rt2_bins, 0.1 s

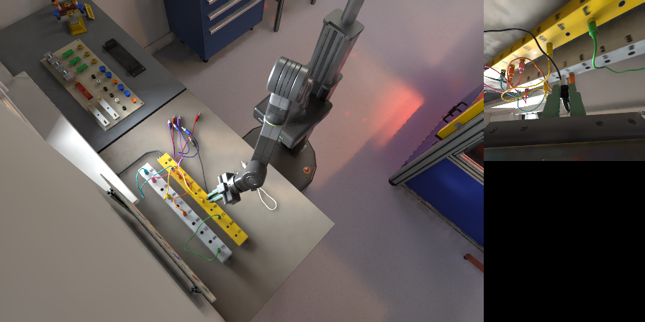R 616 75 160, 61 -37 -71, 51 86 -1, 13. Base. Camera 808 355 1302, -31 -25 -92, -71 71 5

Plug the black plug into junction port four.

0 130 130 115 128 128 128 255 128 128 128
